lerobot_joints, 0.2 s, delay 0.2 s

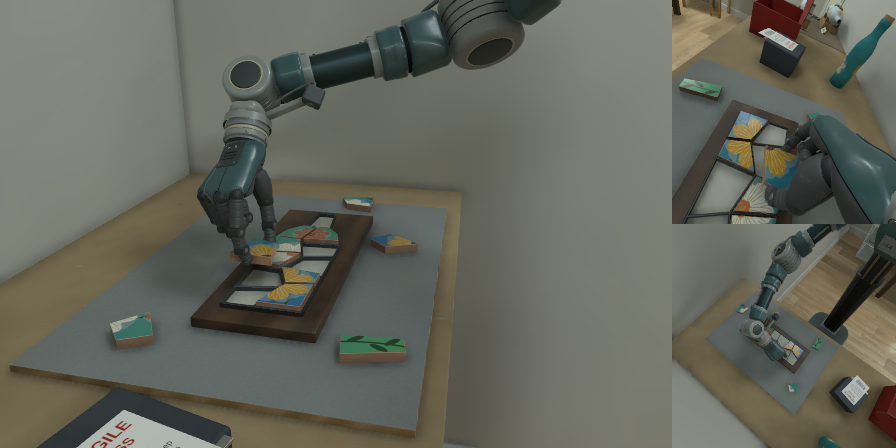R joints 47 28 -55 53 94 -74 -70, 550 -118 64, -23 4 -97, 15 99 1, 30, tips 15 15 124, 16 76 125, 6 45 63, -10 43 56, -22 42 51. Torso joints 800. Base. Camera 276 502 354, 24 -90 -36, -97 -26 0
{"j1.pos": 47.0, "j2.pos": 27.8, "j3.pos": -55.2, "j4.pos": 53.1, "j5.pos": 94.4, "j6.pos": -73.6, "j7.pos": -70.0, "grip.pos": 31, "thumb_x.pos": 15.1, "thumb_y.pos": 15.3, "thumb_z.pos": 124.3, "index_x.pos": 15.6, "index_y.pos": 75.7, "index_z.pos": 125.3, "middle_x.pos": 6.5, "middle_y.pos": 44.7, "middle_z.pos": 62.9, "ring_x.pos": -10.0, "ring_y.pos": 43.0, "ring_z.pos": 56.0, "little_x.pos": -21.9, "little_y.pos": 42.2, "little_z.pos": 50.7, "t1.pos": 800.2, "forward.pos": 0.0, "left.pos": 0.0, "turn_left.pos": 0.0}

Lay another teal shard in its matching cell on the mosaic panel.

{"j1.pos": 49.4, "j2.pos": 22.6, "j3.pos": -57.5, "j4.pos": 46.7, "j5.pos": 93.6, "j6.pos": -80.5, "j7.pos": -81.2, "grip.pos": 15, "thumb_x.pos": 16.1, "thumb_y.pos": 33.5, "thumb_z.pos": 121.2, "index_x.pos": 16.4, "index_y.pos": 58.0, "index_z.pos": 122.2, "middle_x.pos": 6.5, "middle_y.pos": 44.7, "middle_z.pos": 62.8, "ring_x.pos": -10.1, "ring_y.pos": 43.6, "ring_z.pos": 56.0, "little_x.pos": -21.6, "little_y.pos": 42.2, "little_z.pos": 50.5, "t1.pos": 800.2, "forward.pos": -0.2, "left.pos": 0.0, "turn_left.pos": 0.0}
